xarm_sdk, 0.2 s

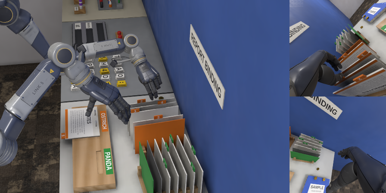R 539 -203 1318, 0 0 -100, 100 0 0, 96, tips 15 -12 123, 21 106 124, 4 106 125, -13 107 122, -28 104 102. L 626 263 1066, 35 -12 -93, -41 87 -27, 11, tips 15 -34 124, 24 -60 125, 6 -60 125, -10 -40 66, -21 -39 59. Base. Camera 779 -1235 2135, -10 81 -58, 99 12 0
right.set_servo_cartesian([539.0, -202.9, 1318.1, -179.8, 0.0, 90.0])
right.set_gripper_position(850)
right.move_thumb(14.9, -12.0, 123.1)
right.move_index(21.1, 105.6, 124.2)
right.move_middle(3.9, 106.3, 125.3)
right.move_ring(-12.6, 106.7, 121.6)
right.move_little(-28.2, 104.4, 102.2)
left.set_servo_cartesian([626.4, 263.4, 1065.9, -163.9, 15.1, -150.5])
left.set_gripper_position(94)
left.move_thumb(14.6, -34.1, 124.4)
left.move_index(23.7, -59.6, 125.1)
left.move_middle(6.2, -59.7, 125.1)
left.move_ring(-9.6, -40.3, 65.8)
left.move_little(-21.5, -39.4, 59.1)
base.move(0.0, 0.0, 0.0)

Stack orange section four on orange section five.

right.set_servo_cartesian([538.9, -203.1, 1318.1, -179.9, 0.0, 90.0])
left.set_servo_cartesian([626.8, 262.5, 1059.1, -172.4, 19.8, -156.5])
left.set_gripper_position(96)
left.move_thumb(14.6, -33.9, 124.4)
left.move_middle(6.2, -59.8, 125.0)
left.move_ring(-9.7, -40.2, 65.3)
left.move_little(-21.3, -39.4, 58.5)
base.move(0.0, -0.1, 0.0)
